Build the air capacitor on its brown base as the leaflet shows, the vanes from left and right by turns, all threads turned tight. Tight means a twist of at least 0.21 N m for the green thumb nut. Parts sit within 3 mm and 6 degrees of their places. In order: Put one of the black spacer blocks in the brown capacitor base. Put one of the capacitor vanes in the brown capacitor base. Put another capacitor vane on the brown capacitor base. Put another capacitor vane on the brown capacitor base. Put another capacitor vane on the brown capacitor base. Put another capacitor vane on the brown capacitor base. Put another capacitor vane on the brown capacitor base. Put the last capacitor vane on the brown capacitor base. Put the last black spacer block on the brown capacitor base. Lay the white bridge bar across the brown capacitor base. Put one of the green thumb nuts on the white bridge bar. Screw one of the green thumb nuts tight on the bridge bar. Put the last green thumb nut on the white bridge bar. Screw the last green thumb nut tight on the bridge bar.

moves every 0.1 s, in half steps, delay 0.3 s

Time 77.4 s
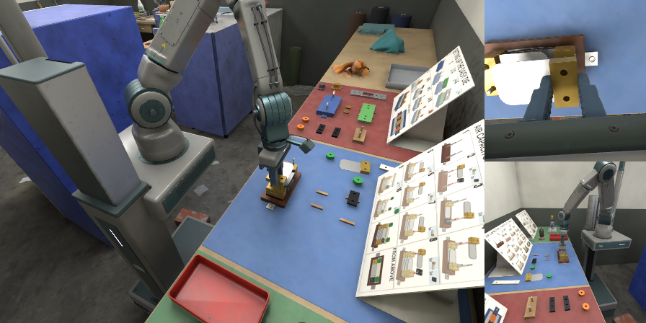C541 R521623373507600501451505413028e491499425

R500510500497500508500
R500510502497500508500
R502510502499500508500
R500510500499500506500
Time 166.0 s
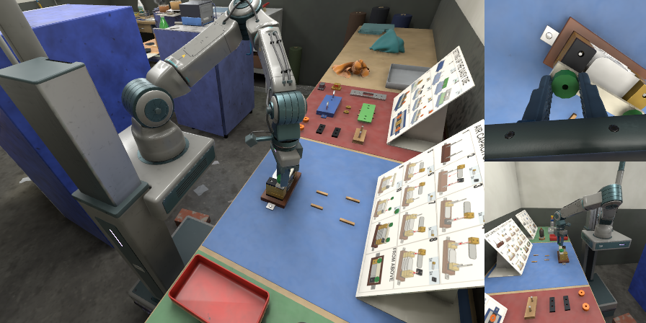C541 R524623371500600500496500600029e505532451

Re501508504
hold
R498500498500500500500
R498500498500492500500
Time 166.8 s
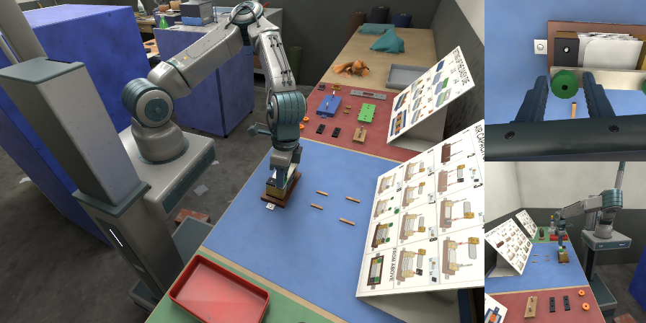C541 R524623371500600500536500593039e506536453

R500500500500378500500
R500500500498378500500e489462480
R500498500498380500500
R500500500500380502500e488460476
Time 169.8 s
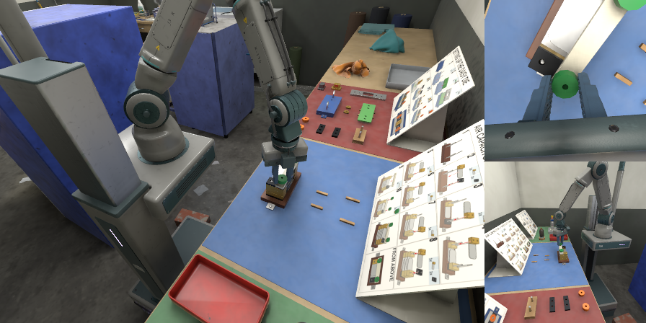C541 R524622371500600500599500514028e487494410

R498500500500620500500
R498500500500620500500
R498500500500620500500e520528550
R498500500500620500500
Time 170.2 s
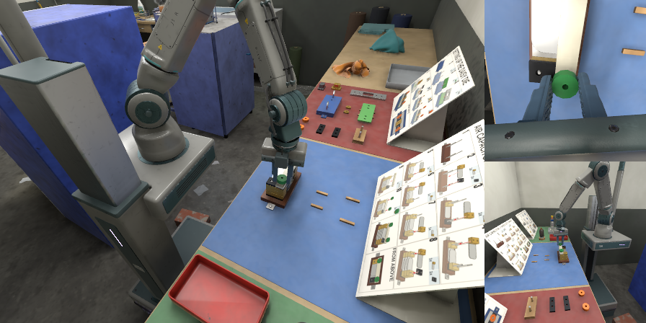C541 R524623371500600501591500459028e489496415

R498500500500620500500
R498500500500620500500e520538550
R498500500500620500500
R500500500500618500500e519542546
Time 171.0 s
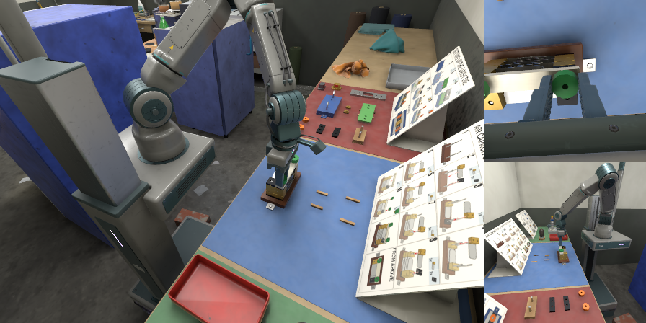C541 R524623371500600500442500418028e497509435

R500500500500618498500e515540531
R500500500500618498500
R500500500500620500500e512540526
R500500500500620500500
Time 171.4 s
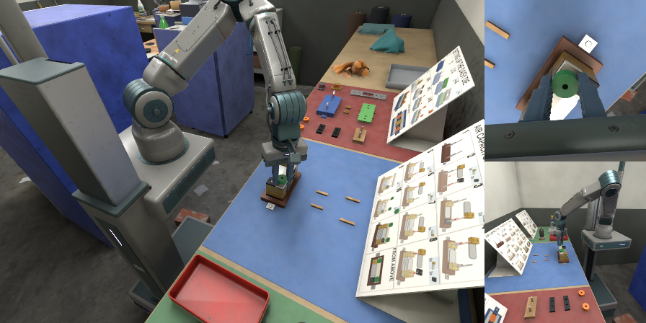C541 R524623371500600500400500493028e501518442

R500500500500616498500e511538522
R500500502500596498500
R500500502500574500500
R500500502500550500500
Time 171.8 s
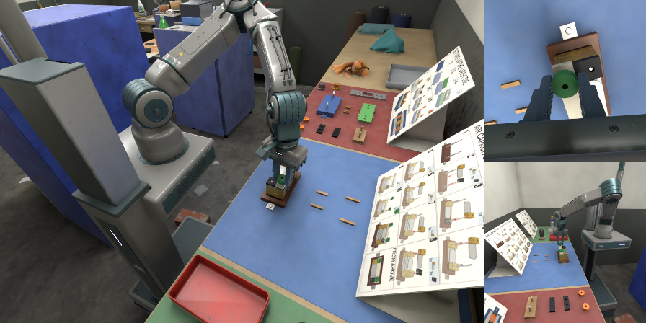C541 R524623371500600500431500572027e503526448

R500500502500528500512
R500500502500512500500
R500500500e501508504
hold
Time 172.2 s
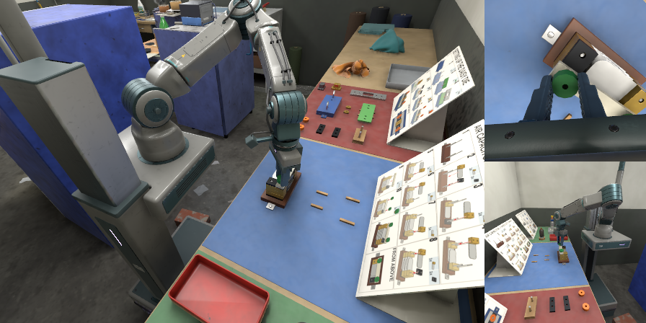C541 R524623371500600500481500598027e505531450

R500500500500492500500
R500500500500452500500
R498500500500410500500e492472487
R500500498500388500500
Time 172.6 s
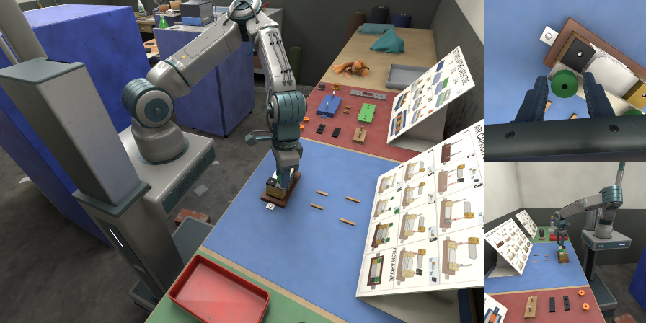C541 R524623371500600500487500599039e505533451

R500500500500384500500e491464482
R500498500498384500500
R500500500498384500500e487462478
R498500500500382500500
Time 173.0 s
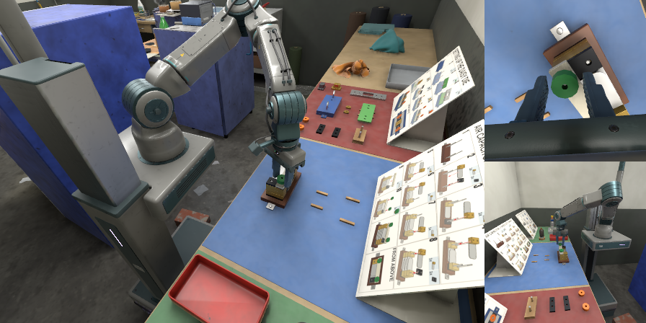C541 R524623371500600500437500577039e504527448

R498500500500382502500e488464472
R500498500500384502500
R500500500500384500500e487464470
R500500498500384500500
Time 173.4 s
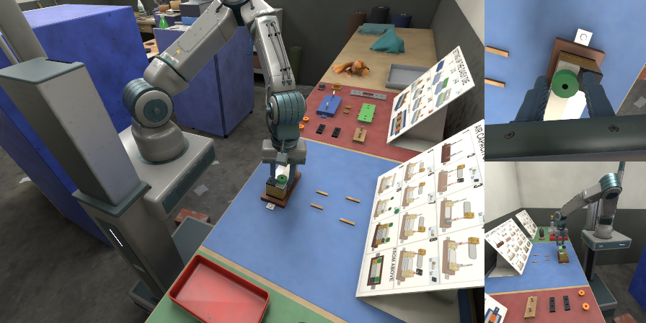C541 R524623371500600500400500502039e501519443

R500500500498384500500
R500498500498384500500e482462463
R498498500500384502500
R500500500500384502500
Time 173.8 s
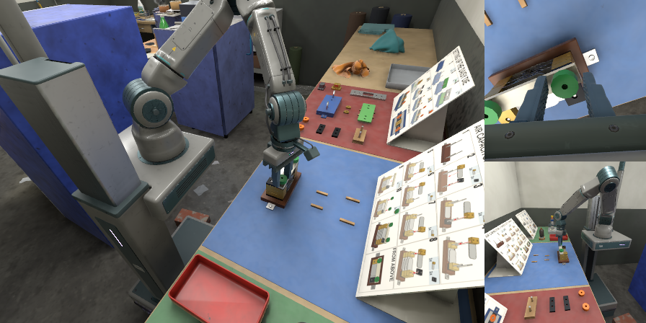C541 R524623371500600500433500426039e498511436

R500500500500384500500e483470457
R500500500500384500500
R500500500500386500500
R500500500500404500500
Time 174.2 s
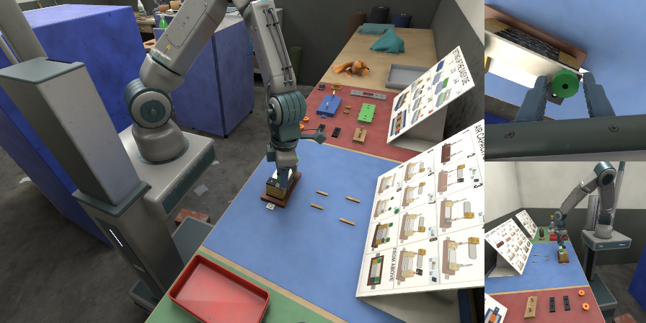C541 R524623371500600500513500401039e494503427

R500498500498428500500
R500498500498454500500e493494491
R500500500500474500475
R500500500500488500500
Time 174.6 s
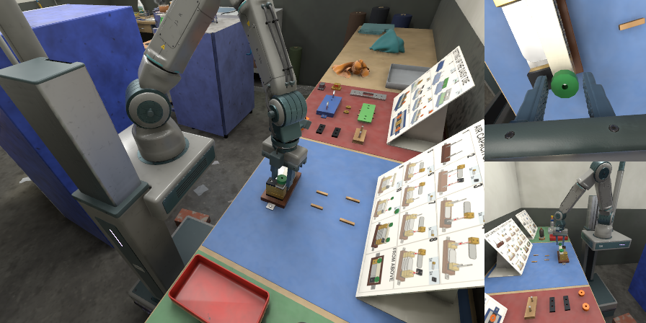C541 R524623371500600501580501441039e491498418

R500500500500496500500
hold
hold
hold
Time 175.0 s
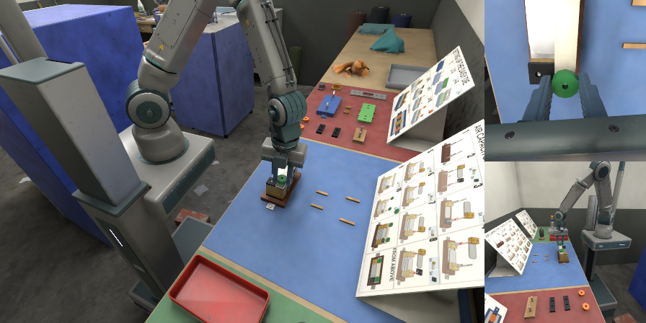C541 R524623371500600500592500462029e490497416

R500500500500550500500
R500500502500598500500
R500500500500618500500e519526548
R500500500500620498500
R500500500500620498500e521532548
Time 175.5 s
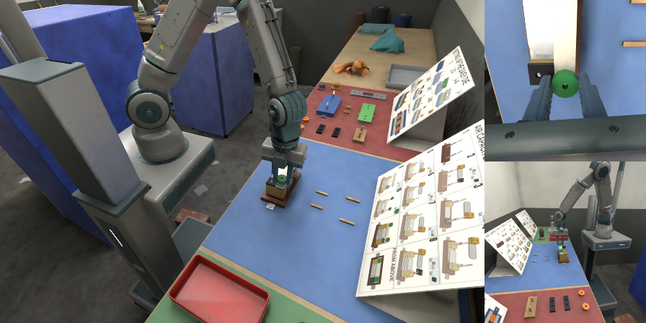C541 R524623371500600500587500450029e490497418

R500500500500620500500
R500500500500620500500e521538546
R500500500500620500500
R500500500500620498500e518540541
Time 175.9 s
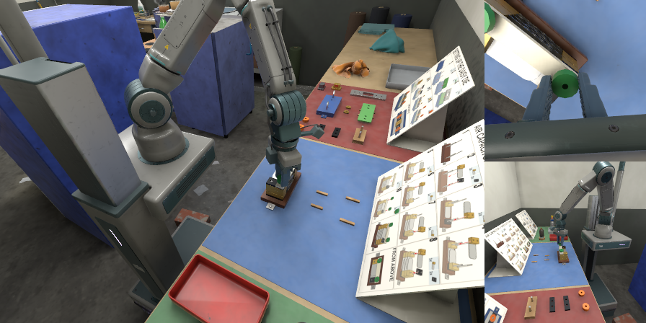C541 R524623371500600500517500401029e494503427

R500500500500620498500
R500500500500620500500e516542537
R500500500500620500500
R500500500500620498500e513542530
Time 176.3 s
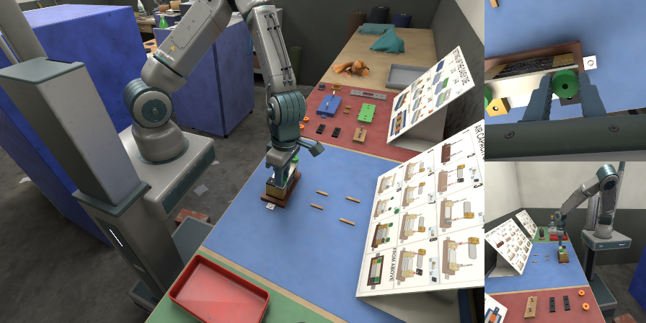C541 R524623371500600500434500425029e498511437

R500500500500620498500
R500500500500620498500e514542527
R500500500500620498500
R500500500500620498500e511538522
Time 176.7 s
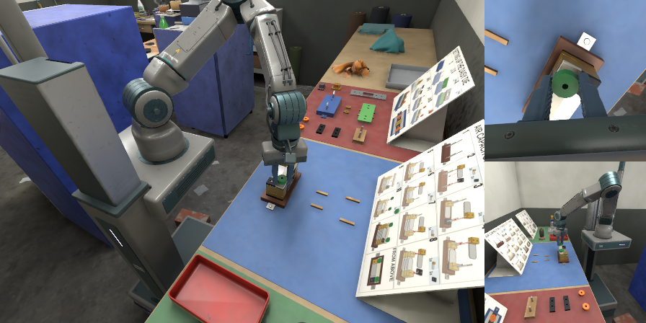C541 R524623371500600500400500504029e501520444

R500500500500616498500
R500500500500598500500e508532515
R500500502500574500500
R500500502500548500500
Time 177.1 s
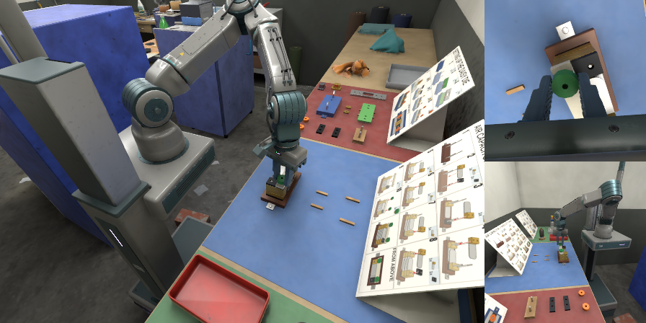C541 R524623371500600500440500580029e504528449

R500500502500528500511
R500500502500514500500
R498500500
hold
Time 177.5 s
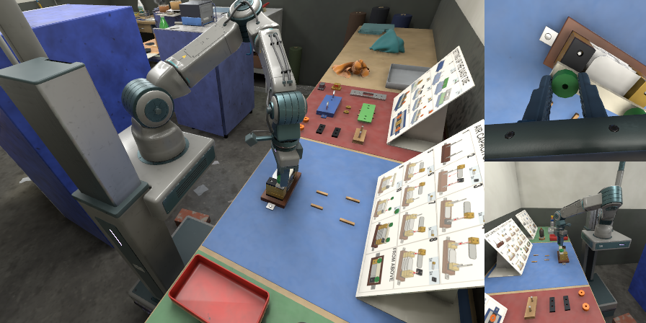C541 R524623371500600500493500600029e505533451

R500500500500492500500
R500500500500452500500e497488495
R500500500500408500500
R498500498500388500500e492468485
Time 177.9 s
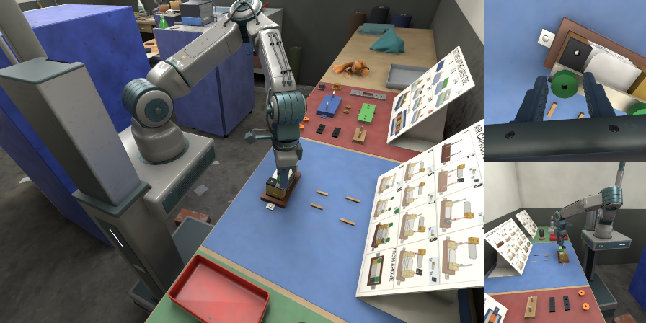C541 R524623371500600500499500600040e505533452

R500498500500384500500
R500500500498382500500e491466482
R500500500498382500500
R500500500500384500500
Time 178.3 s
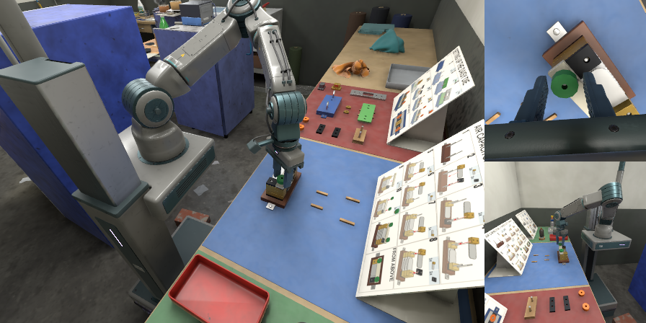C541 R524623371500600500447500585040e504529449

R500498500500384502500e488464474
R500498498498384502500
R500500500498384500500e486464472
R498500500500384500500
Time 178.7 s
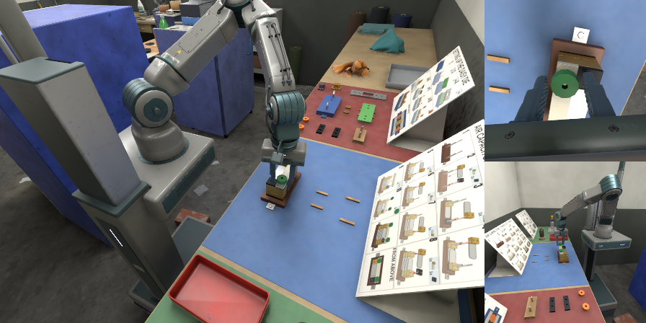C541 R524623372500600500401500514040e502520444

R498500500500384502500
R500500500500384502500e486466463
R500500500500384500500
R500500500500384500500e482466461
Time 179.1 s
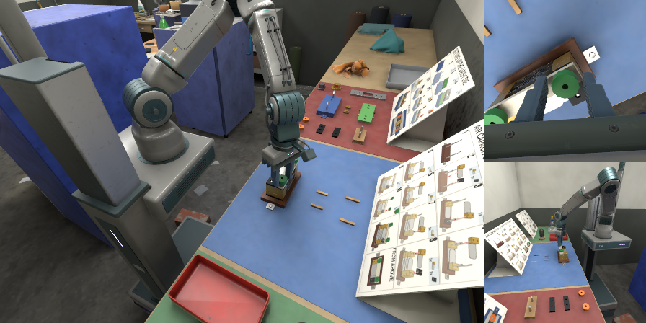C541 R524623371501600500425500434040e499512438

R500498500500384500500
R500500500498384500500
R500500500498386500500e484472461
R500500500500404500500
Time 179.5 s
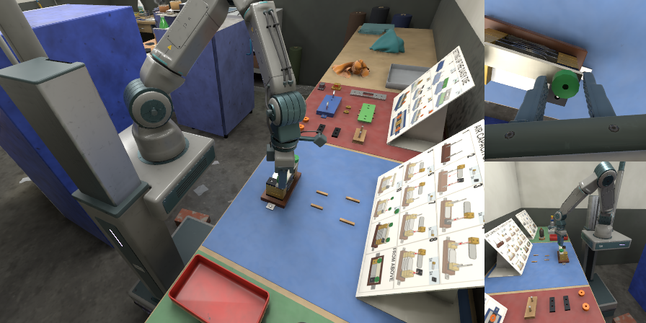C541 R524623371500600500501500400040e495505429

R500500500500428502500
R500500500500454500500
R500498500500472500474
hold
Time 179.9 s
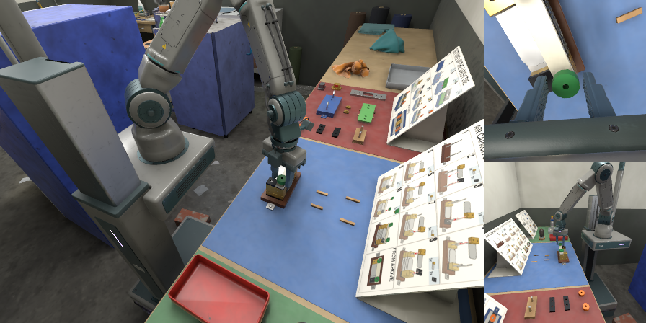C541 R524623372500600500573500431040e492499421

hold
R500500500500500500500
hold
hold
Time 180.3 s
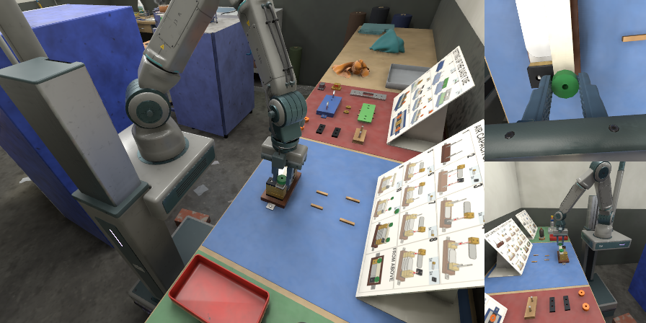C541 R524623371500600500587500451029e491497418

R500500500500546500500e507512521
R500500500500590500500
R500500500500608500500e517526545
R500500500500610500500
R500500500500610500500e519532546
R500500500500610500500
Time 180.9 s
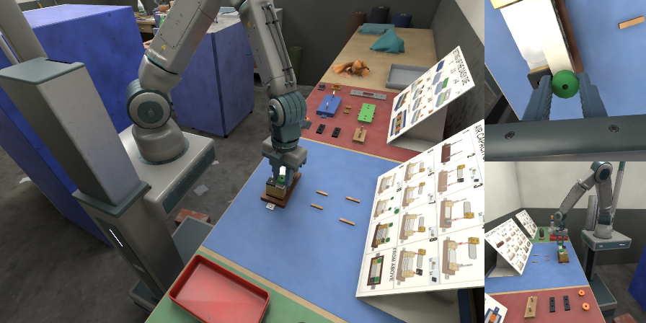C541 R524623371500600500567500426029e492499421

R500500500500610500500e518534541
R500500500500610500500
R500500500500610498500e516538539
R500500500500610498500
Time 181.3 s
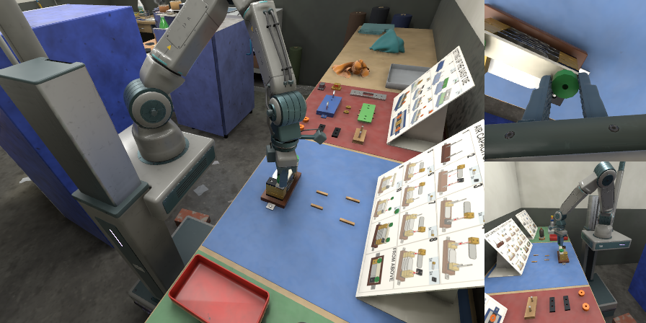C541 R524623371500600500493500400029e496506431

R500500500500610498500
R500500500500610498500e515538531
R500500500500610498500
R500500500500606498500e512536526
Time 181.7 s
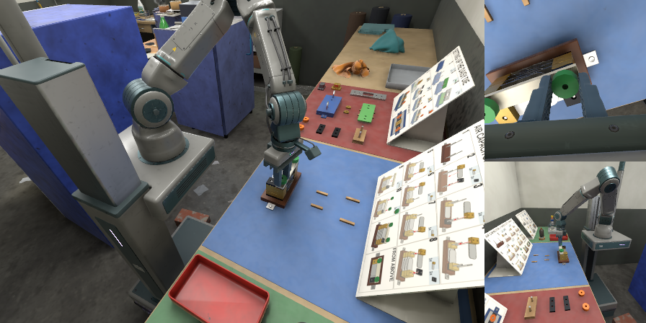C541 R524623371500600500422500437029e499513439

R500500500500582498500
R500500500500556498500
R500500500500544498500
R500500500500542500500e505516509
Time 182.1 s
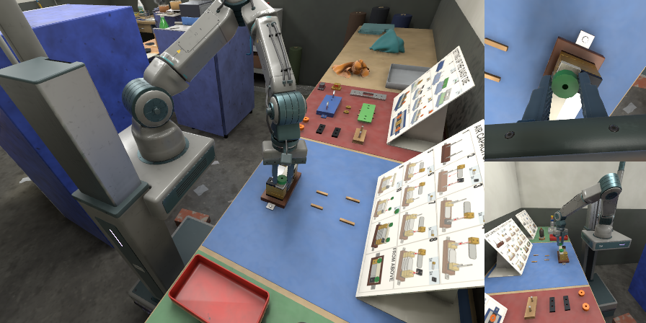C541 R524623371500600500401500512029e502521445

R500500500500542500500
R500500500500540500500
R500500500500530498500
R500500500500520498500
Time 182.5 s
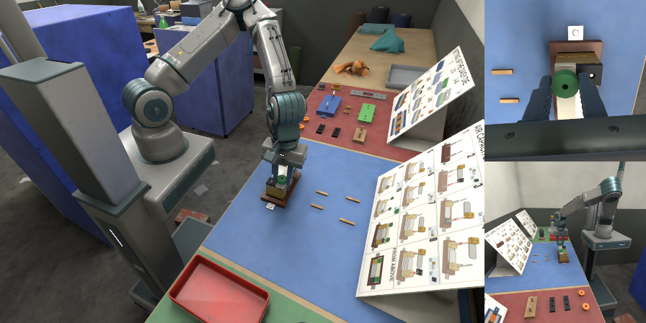C541 R524623371500600500412500547029e503525447

R500500500500516500500
R500500500500516500500
R500500500500516500500e503512507
R500500500500514500500
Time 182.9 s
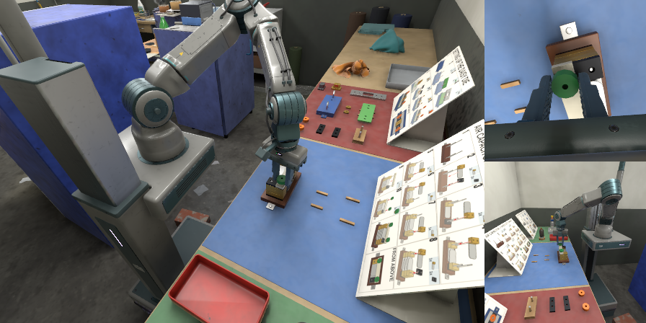C541 R524623371500600500424500565029e504526448

R500498500500514500500
R500500500500514500500
R498500500500516500500
R498500500500516500500
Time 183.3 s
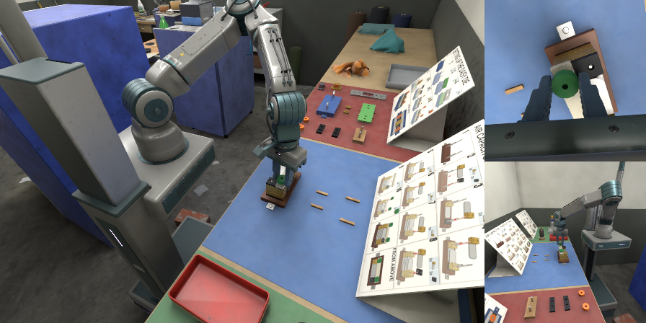C541 R524623371500600500431500572029e504528449

R500500500500514500500
R500500502500516500500
R500500502500526500500
R500500500500536500500
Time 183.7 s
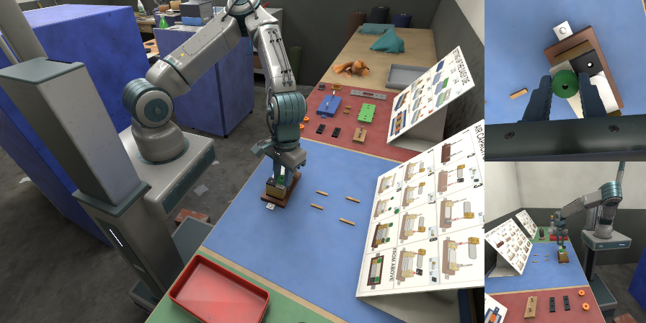C541 R524623371500600500439500579029e504529449

R498500500500540500500e505518509
R498500500500540500500
R500500502500542500500
R500500502500542500500
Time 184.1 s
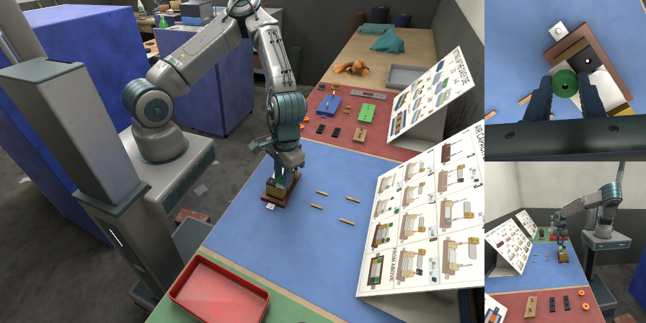C541 R524623371500600500454500589028e505530450

R500500500500500500500
hold
hold
hold
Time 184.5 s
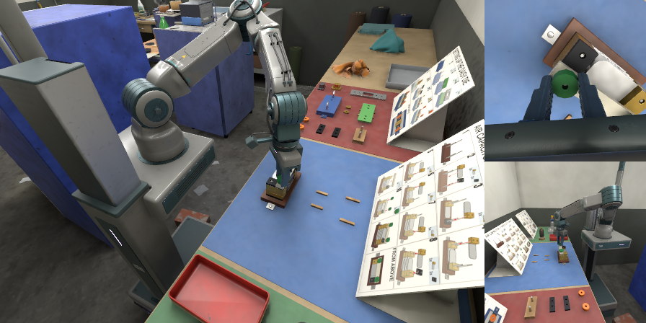C541 R524623371499600500481500598027e505533451

hold
R500500500500498500515
hold
hold
hold
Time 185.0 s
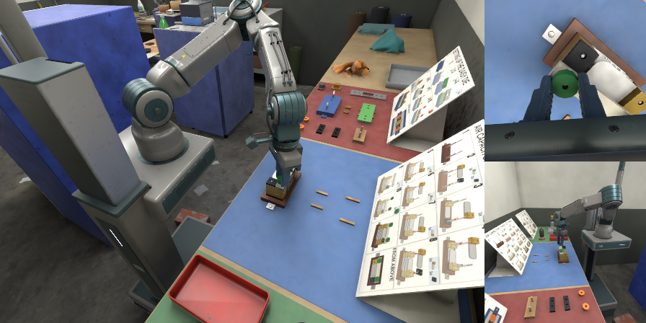C541 R524623371500600500476500597027e505532450

R500480500
R498456502e485482508
R493428503e474468512
R485412506e461456514
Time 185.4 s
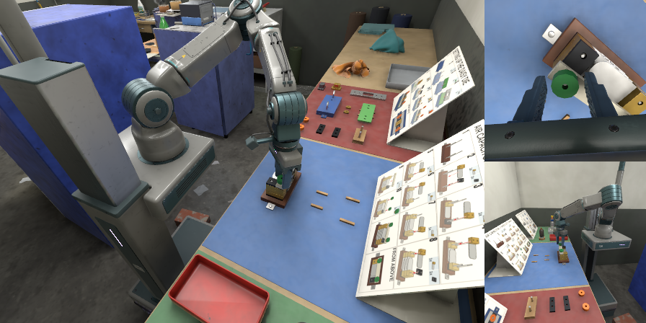C541 R524623371499600500475500597042e505532450

R464408512e448450520
R442416519500500500500e441454529
R427430525e436460534
R423446526e438470535
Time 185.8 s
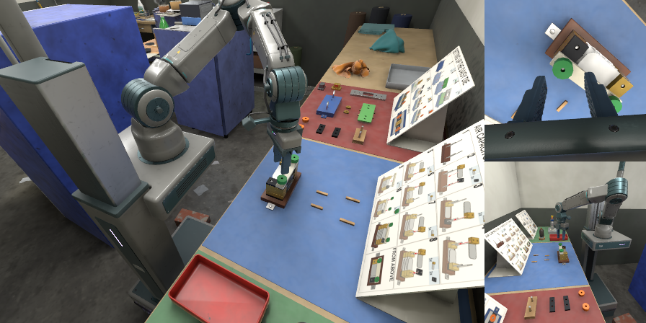C541 R522607372500600500475500597042e500525453

R436462522e451482529
R455476517
R476490508
hold
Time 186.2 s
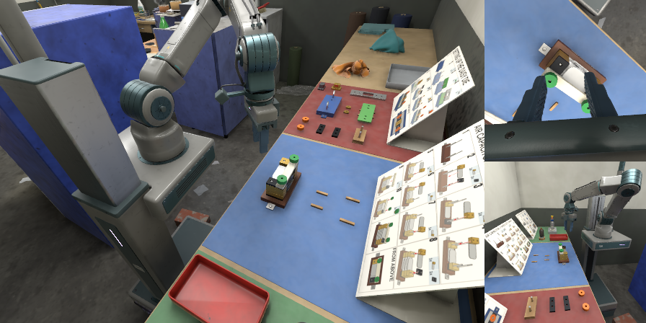C541 R507593377501600500475500597042e486516460

R500500500
hold
hold
hold
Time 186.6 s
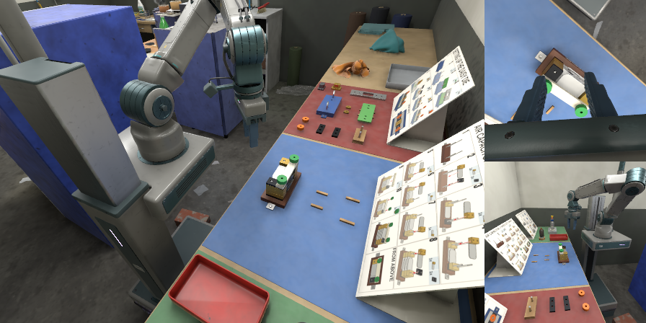C541 R503591379500600500475500597042e481515462

hold
hold
hold
hold
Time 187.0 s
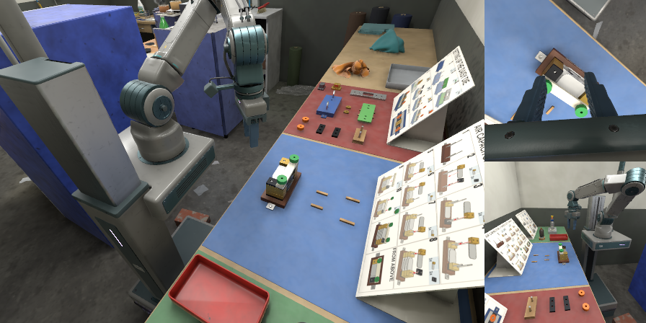C541 R503591379500600500475500597042e482515462

hold
hold
hold
